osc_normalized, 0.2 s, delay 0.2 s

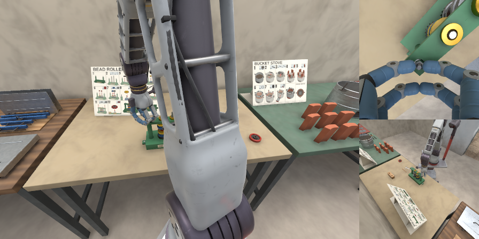R 690 -205 143, 0 -1 -100, -100 2 0, 9, tips 20 -12 131, 18 13 131, -18 7 130, -18 -7 130. Head -56 37. Camera 283 118 530, 45 -66 -60, -82 -57 0

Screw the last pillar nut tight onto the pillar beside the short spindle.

[-0.041, -0.024, 0.002, -0.001, -0.001, 0.687, 0.68, -0.007, -0.004, 0.000, 0.000, 0.020, -0.006, 0.000, 0.042, 0.009, 0.000, -0.042, 0.009, 0.000, 0.000]
